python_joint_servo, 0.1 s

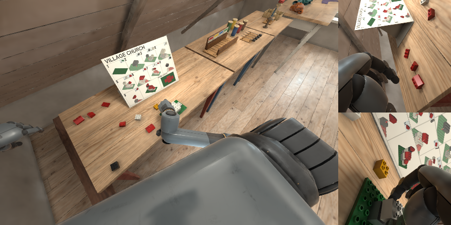R joints -2 38 -49 125 -31 -82 39, 445 -189 47, 21 -51 -83, 97 19 14, 12, tips 11 26 122, 25 64 124, 6 44 64, -14 43 56. L joints 26 122 -65 124 23 13 23, 491 399 182, 49 20 -85, -46 88 -6, 37, tips 17 -10 124, 27 -83 125, 6 -44 75, -13 -40 67. Torso joints 602. Camera 111 -29 603, 49 -23 -84, -43 -90 0
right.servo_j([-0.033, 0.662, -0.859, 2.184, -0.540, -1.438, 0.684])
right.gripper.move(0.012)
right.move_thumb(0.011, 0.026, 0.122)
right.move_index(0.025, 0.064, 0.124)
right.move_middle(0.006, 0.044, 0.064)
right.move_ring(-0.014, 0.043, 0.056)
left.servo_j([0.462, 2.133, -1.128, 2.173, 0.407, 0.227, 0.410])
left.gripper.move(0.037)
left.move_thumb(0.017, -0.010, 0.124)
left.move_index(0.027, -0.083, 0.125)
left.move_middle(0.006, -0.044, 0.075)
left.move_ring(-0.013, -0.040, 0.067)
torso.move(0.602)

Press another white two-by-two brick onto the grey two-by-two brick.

right.servo_j([-0.037, 0.668, -0.857, 2.171, -0.526, -1.425, 0.685])
right.gripper.move(0.000)
right.move_thumb(0.020, 0.059, 0.110)
right.move_index(0.022, 0.030, 0.107)
right.move_middle(0.006, 0.045, 0.064)
right.move_ring(-0.013, 0.043, 0.056)
left.servo_j([0.446, 2.131, -1.108, 2.168, 0.392, 0.226, 0.430])
left.move_middle(0.006, -0.044, 0.074)
